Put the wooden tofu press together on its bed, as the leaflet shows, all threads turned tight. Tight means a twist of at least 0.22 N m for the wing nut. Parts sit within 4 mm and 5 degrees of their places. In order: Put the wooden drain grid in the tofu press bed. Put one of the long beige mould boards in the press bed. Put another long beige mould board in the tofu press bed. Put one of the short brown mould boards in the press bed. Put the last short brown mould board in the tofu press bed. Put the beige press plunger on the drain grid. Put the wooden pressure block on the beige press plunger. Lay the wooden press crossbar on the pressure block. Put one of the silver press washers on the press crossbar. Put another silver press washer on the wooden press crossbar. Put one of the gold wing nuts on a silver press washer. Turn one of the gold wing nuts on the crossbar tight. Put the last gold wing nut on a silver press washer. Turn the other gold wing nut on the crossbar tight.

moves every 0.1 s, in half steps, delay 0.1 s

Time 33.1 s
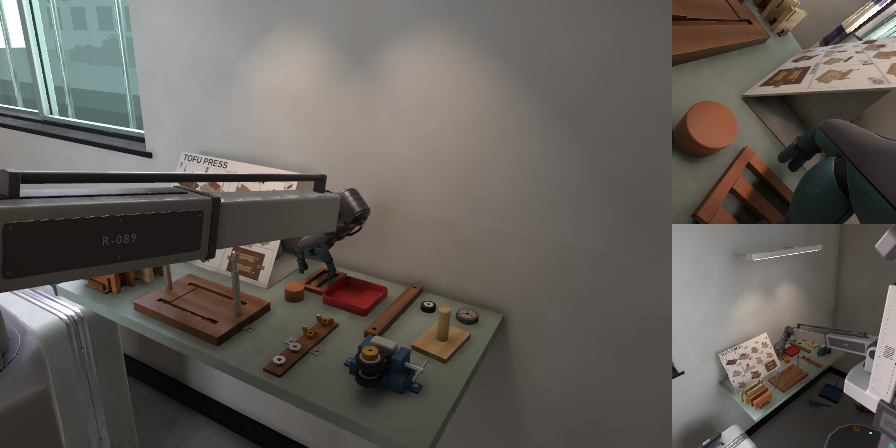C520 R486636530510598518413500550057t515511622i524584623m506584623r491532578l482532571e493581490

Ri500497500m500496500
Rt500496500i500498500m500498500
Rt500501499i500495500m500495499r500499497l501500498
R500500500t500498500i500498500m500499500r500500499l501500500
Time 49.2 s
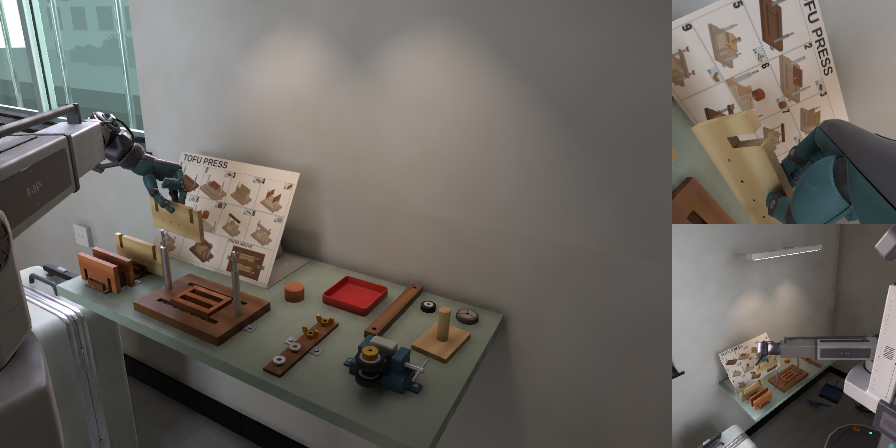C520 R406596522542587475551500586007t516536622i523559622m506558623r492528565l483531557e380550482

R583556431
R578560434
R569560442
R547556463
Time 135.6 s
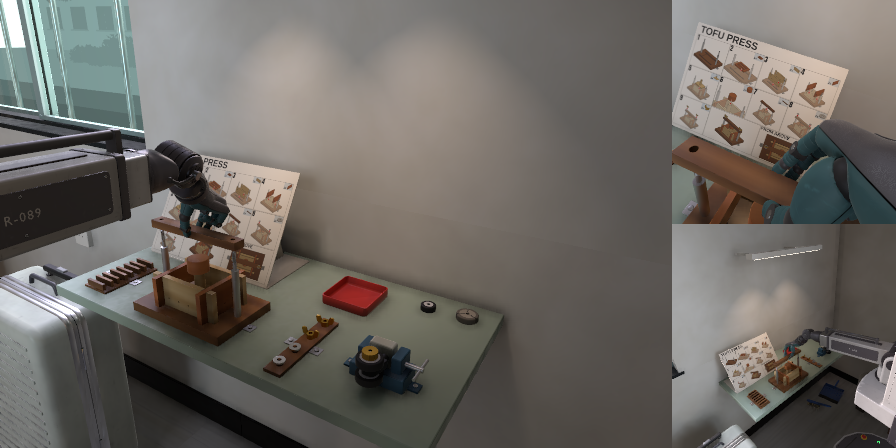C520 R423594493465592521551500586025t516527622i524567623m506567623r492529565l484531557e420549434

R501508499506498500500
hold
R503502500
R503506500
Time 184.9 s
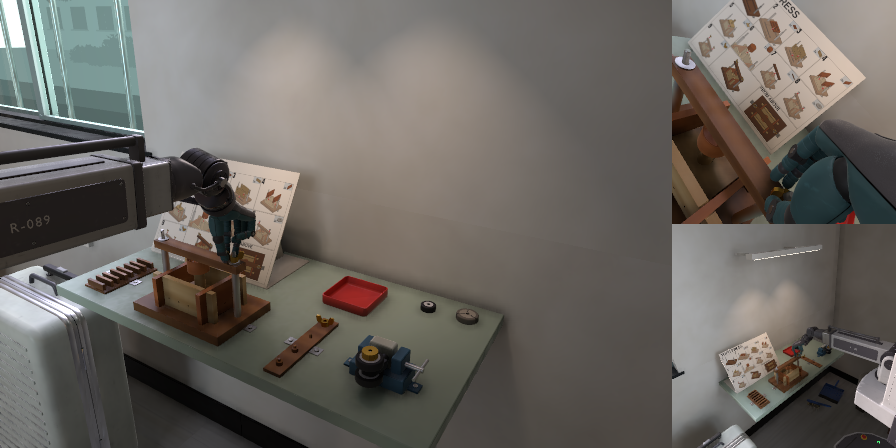C520 R443602480499600500519500598012t515533622i524559622m506562623r491531578l481532570e430550430

Rt500505500i500496499m500500499
Rt500500499i500496499
Ri500496499
Rt500499499i500497499
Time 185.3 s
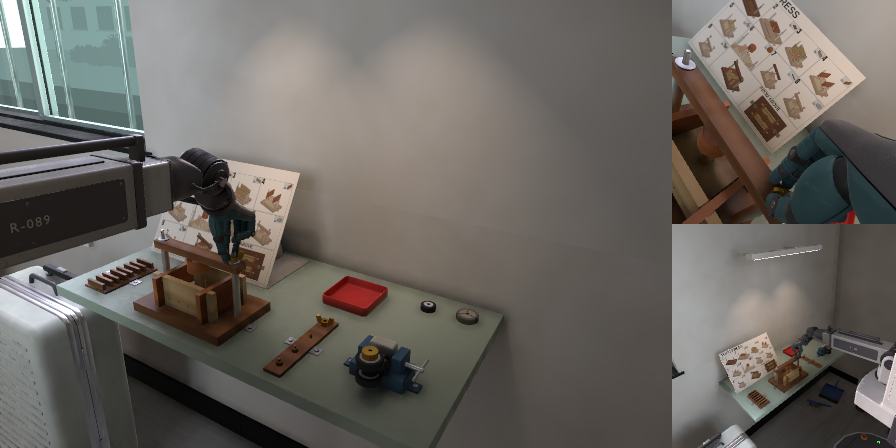C520 R443602480499600500519500598009t515535622i524555621m506562623r491531578l481532570e430550430

Ri500497499
Rt502517494i499494498m500493497r500499498l501500499
Rt505532484i497487495m499484493r500499496l502499496
Rt507542473i495482491m499478488
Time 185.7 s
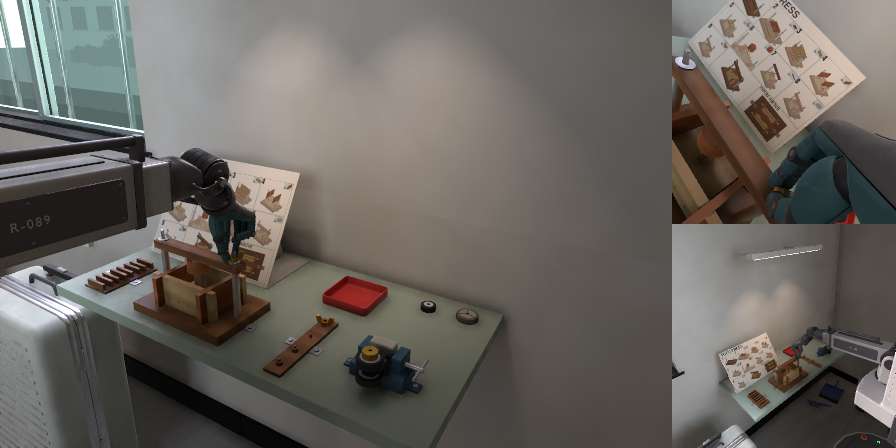C520 R443602480499600500519500598002t515538621i523551620m506560622r491531577l482532569e430550430

Rt507539474r500499496l502499496
R503498500500510500500t507539474i494480490m499478489r500499496l502499496
R504500501500524500500t507538474i493478488m500483491r500499496
R507500502499542501500t507537475i493476487m500482492r500499496l501499496
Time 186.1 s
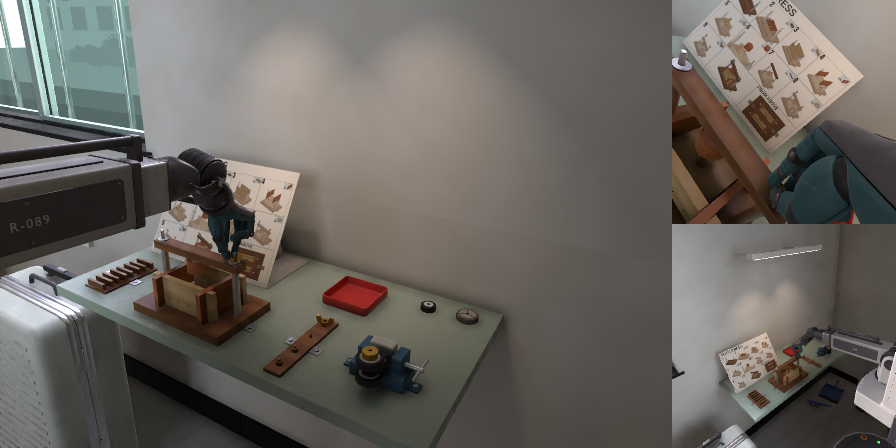C520 R443602481500600501527500596000t515547618i523549619m505555620r492530573l484530564e428550431

R507502504499560501500t507533476i494482490m499482491r500499496l501500496
R508502506497570500500t508534476m498481491r500499496
R510502504499572501500i494482490r500499496l500500498
R511502503500574500500t508535475m498480489r500499496l500500498
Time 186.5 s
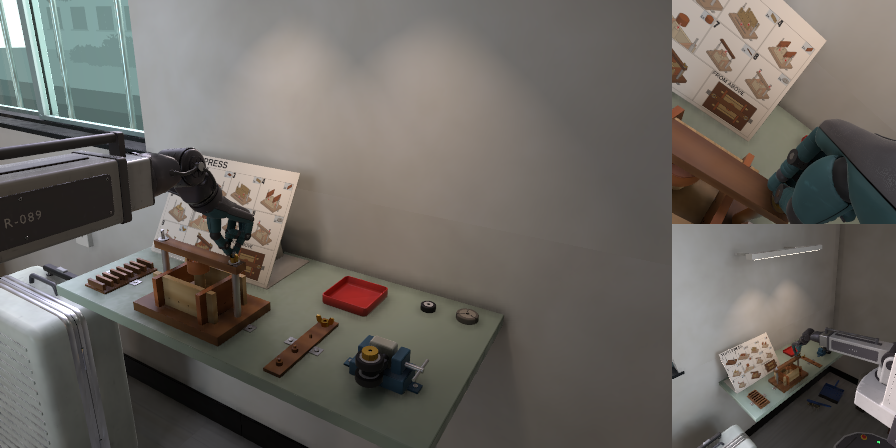C520 R443601482499600500569500573000t514547619i523548619m507556621r492529569l484530559e419550436

R511502503500574500500
R513502502499574501500t508536474m498478488r500500496l500501499
R514502500499574501500
R516504499497574500500
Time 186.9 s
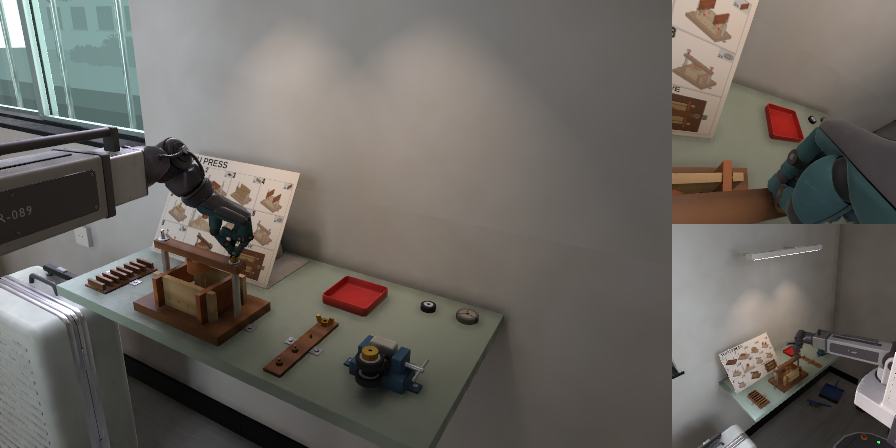C520 R445601484499600501596501527000t513546620i523546618m506557622r492528566l483531557e413550448

R516504496497574500500t510538472r500500497
R517504495499574501500
R517504492499576501500
R516504490499568501500
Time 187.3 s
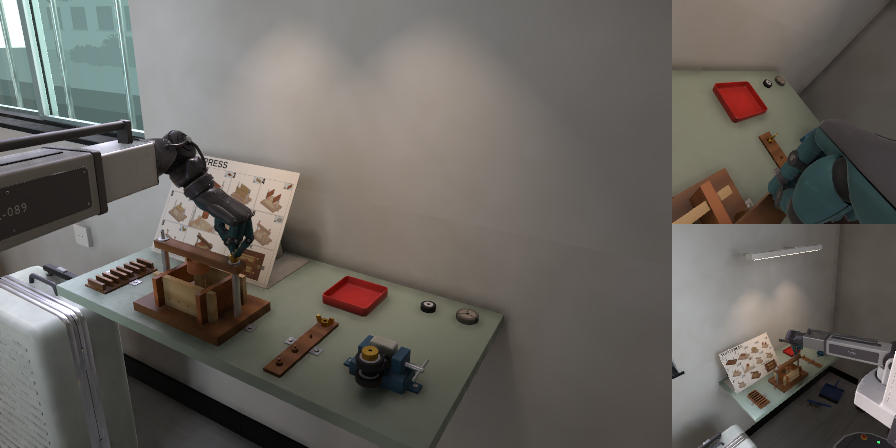C520 R446601484500600500596501473000t512544620i522543617m506557623r492528565l483531557e413550463

R514504489499552501500t510539472m498475486r500501498l501500500
R512504489499534501500
hold
R509506489499506501500
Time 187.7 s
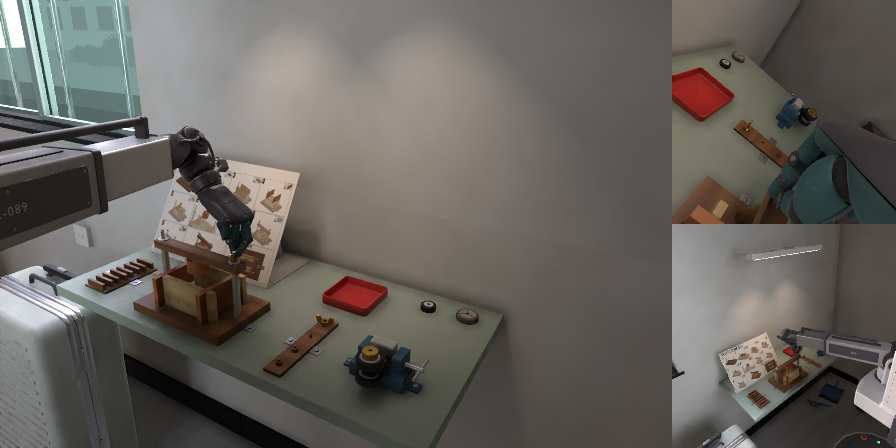C520 R447601484500600500586500450000t510542621i521541616m507557623r492529564l483531556e416550470

hold
hold
Rt506524488i498495497m498487494r500500499
Rt500501500i500501500m500501500r500500501
Rt500499500r499500500
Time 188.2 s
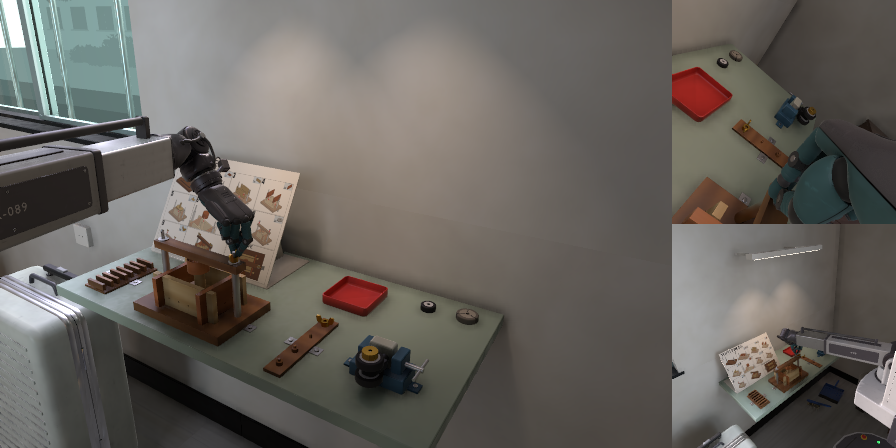C520 R448601484500600500586500449000t509540622i521540615m507556623r493529564l483531556e416550470

Rr500500499
R503504492t501502499i501502502m500504501r500500499
Ri501504502m500505501
Rt503500499i502509505m500508501r500500501l500500501
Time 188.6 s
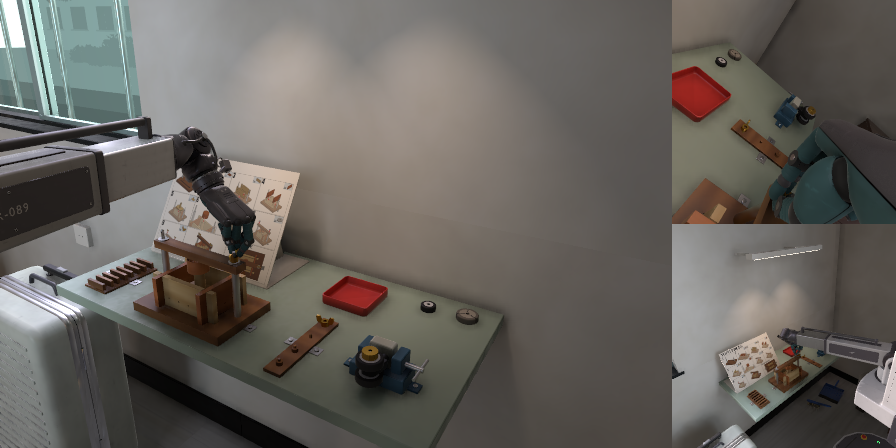C520 R448601484499600500586501448000t508536622i520539615m507558623r493529565l484531556e417550470

Rt505496499i503521508m500511500r499501506l499500505
Rt508492499i504529509m500511500l500499507
Rt506490500i504540508m500510500l499501507
Rt503491500i503545505m499508500r500501503l500501504
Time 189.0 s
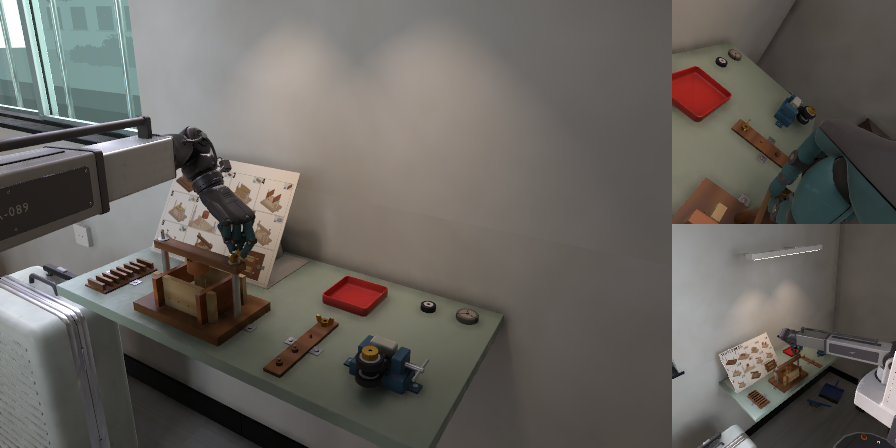C520 R448602483499600500586501448021t515530621i523562623m507570623r492529571l483530562e417550470

Ri500517501m499504500r500501503l500501503
Ri500497499m500501500r500501503l500501503
Ri500489500m500498500r499501503
Rr499501503l500501502
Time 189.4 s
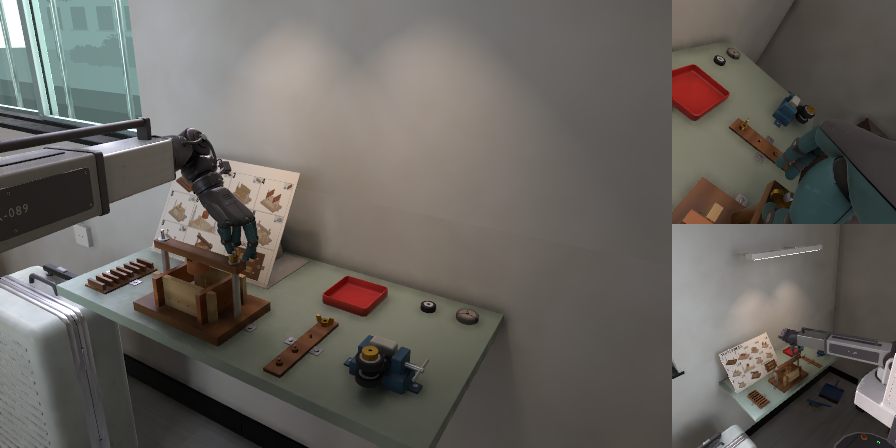C520 R448602483499600500586501448034t515524621i524575623m506574623r492531574l482532566e417550470

Rt500500501i500496500m500498500r500501503l500501502
Rl500501502
Rm500499500l500500504
Rr500500501
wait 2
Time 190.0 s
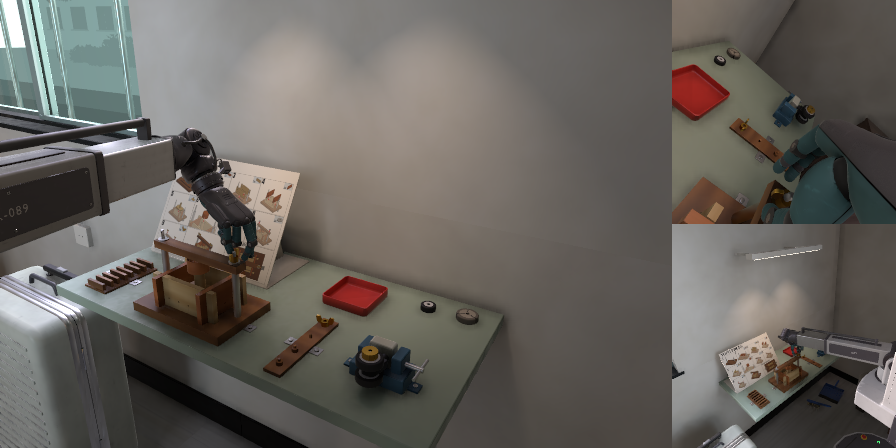C520 R448602483499600500586501448031t515524622i524571623m506571623r492532578l482532570e417550470

R504470499t500501500i500499500m500499500
R510442499500494500500
R527440496500476500500
R547454494500456500500
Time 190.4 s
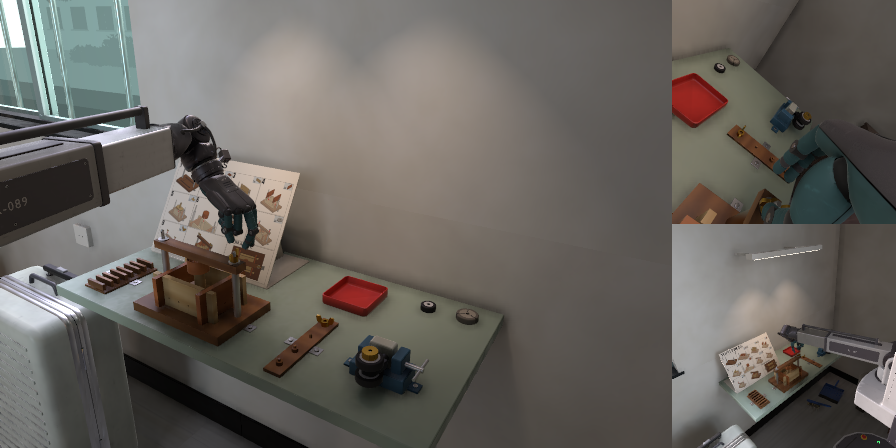C520 R451592482499600500590501455030t515525622i524570623m506570623r492532578l482532570e418542467

R558490491501446499500
R562526493501442499500
R564544494500440500500
R565548493503438500500
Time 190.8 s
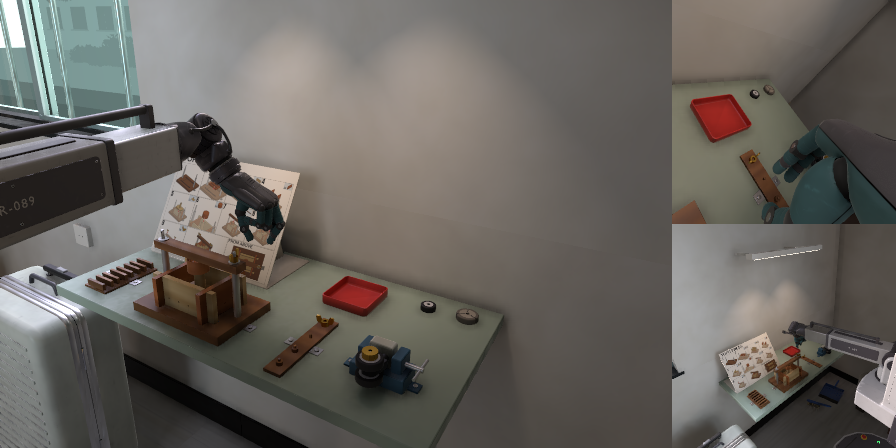C520 R465596481499600499600501503030t515525622i524570623m506570623r492532578l482532570e427544455

R564548491503438500500
R564546491501440499500
R564548491501440499500
R564548491503440500500
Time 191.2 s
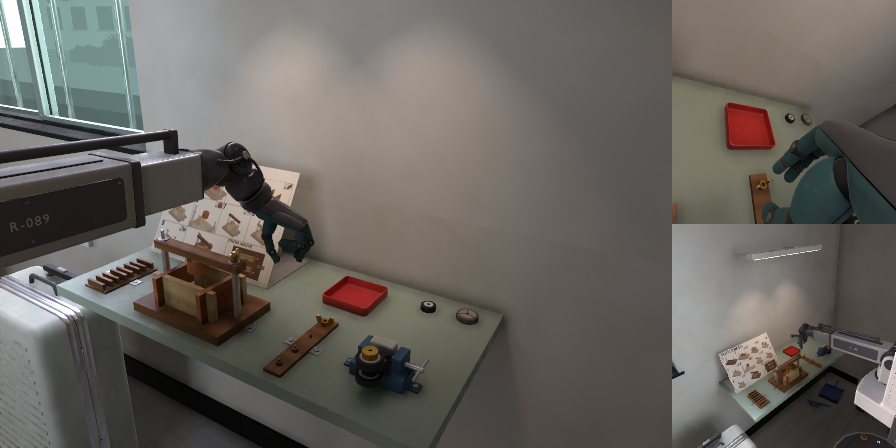C520 R477605479500600499591501542030t515525622i524570623m506570623r492532578l482532570e441553443

R564548491503440500500
R562550493503440500500
R555568494503446500500
R548584495503456500500
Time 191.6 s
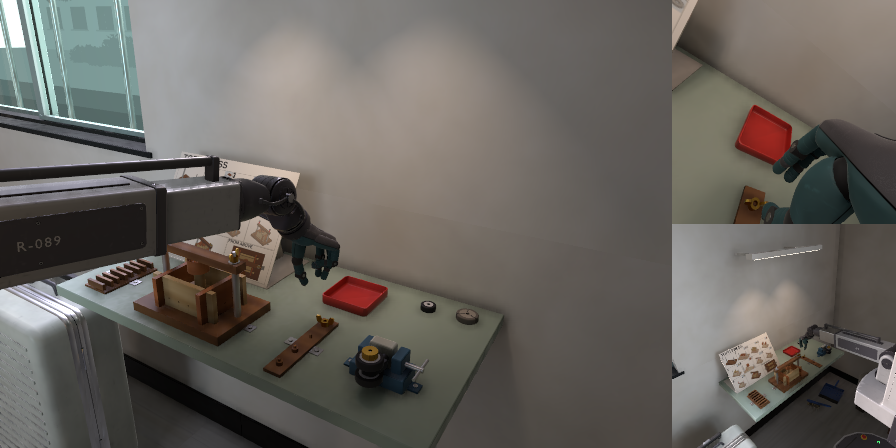C520 R490617478500600500564500577030t515525622i524570623m506570623r492532578l482532570e460563435

R530578496501474499500
R513558499501490499500
R501532499
hold
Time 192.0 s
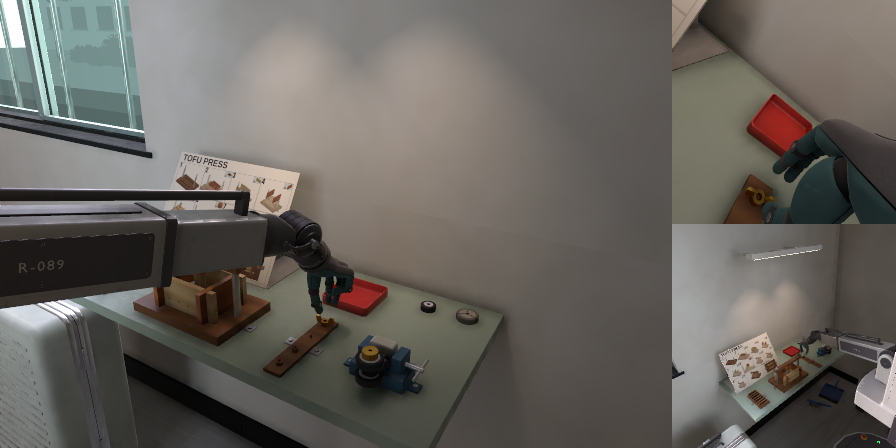C520 R494629477500600501554499584030t515525622i524570623m506570623r492532578l482532570e466574433

R500502500
R501500501
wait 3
R499500501
hold
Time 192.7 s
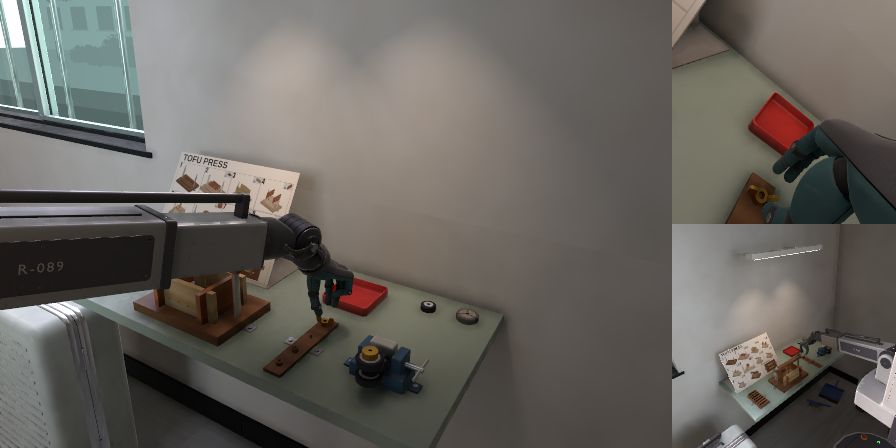C520 R493630477500600501554499584030t515525622i524570623m506570623r492532578l482532570e465574433

hold
R503500500
hold
R501502501500496500500
R501508501499486501500
R503512500499480501500
